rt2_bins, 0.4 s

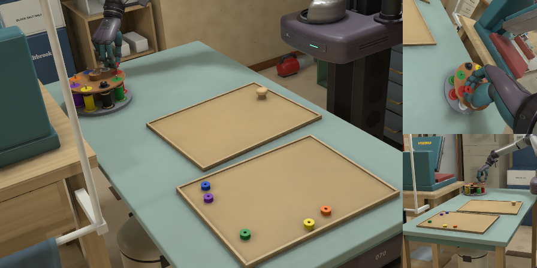R 605 -323 895, 0 0 -100, 80 60 0, 14, tips 15 32 124, 23 62 125, 7 61 124, -11 43 56, -22 41 51. Base. Camera 1058 1156 1501, -38 -77 -51, -87 49 -10

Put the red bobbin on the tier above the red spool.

0 128 128 124 128 128 128 254 128 128 128 128 128 128 128 128 128 128 128 128 128 128 128 128 128 128
